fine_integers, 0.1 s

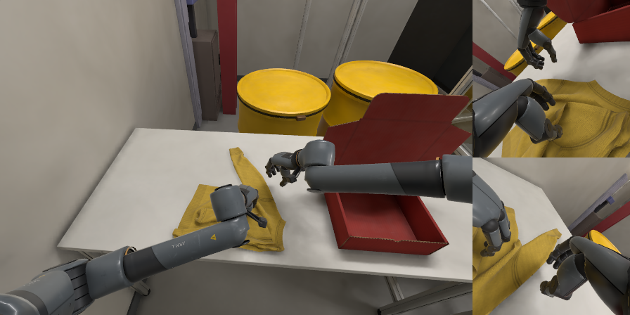R 609 -79 86, 0 0 -100, 75 66 1, 36, tips 17 20 124, 26 73 125, 6 73 125, -15 73 121. L 483 15 56, -1 0 -100, -96 28 1, 41, tips 16 -18 124, 26 -75 124, 6 -76 124, -15 -76 121. Base. Head 7 46. Camera 130 10 669, 69 8 -72, 12 -99 0
60898,-7939,8571,12925,28608,92,3636,1683,2016,12361,2590,7301,12475,560,7303,12461,-1494,7325,12079,48309,1452,5642,18820,-25017,-33,4110,1647,-1781,12351,2612,-7525,12440,560,-7556,12415,-1519,-7601,12087,0,0,0,1190,7999

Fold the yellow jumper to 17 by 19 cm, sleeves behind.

60901,-7944,8571,12924,28609,94,3605,1667,1971,12358,2599,7293,12478,560,7295,12465,-1510,7400,12081,48594,876,4727,19575,-24430,-30,4140,1654,-1756,12352,2604,-7536,12439,560,-7562,12411,-1503,-7529,12087,-10,2,0,1186,8000
